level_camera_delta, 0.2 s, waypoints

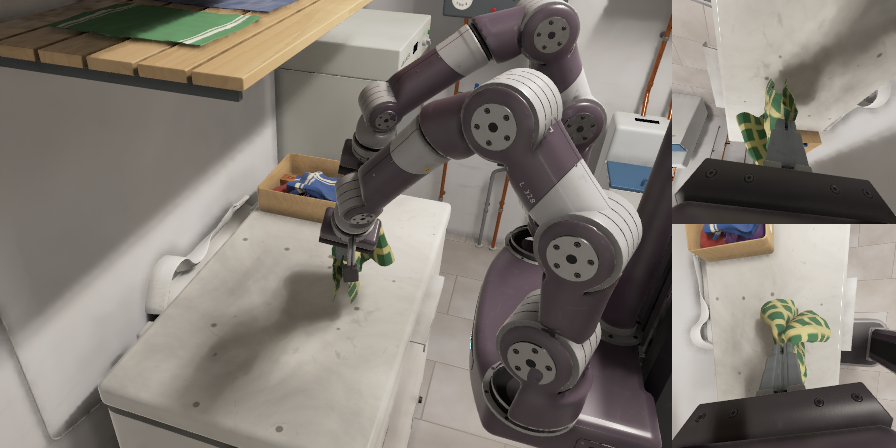R 56 547 943, -12 95 29, 98 16 -14, 3. L 29 600 834, -6 84 55, -97 -17 15, 2. Base. Camera 812, 1 54 84, 100 -2 0

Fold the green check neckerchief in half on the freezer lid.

R499497512509498499503 L502504516509498500498 B500500500
